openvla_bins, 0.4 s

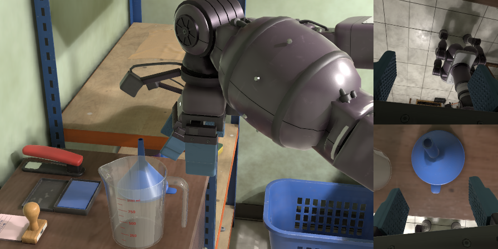R -34 36 1242, -52 76 39, -3 -47 88, 79. L 27 29 797, -1 88 48, 17 -47 87, 94. Camera 1691, 0 -88 -47

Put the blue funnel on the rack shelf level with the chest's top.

86 137 133 128 116 151 144 128 128 128 128 128 128 255
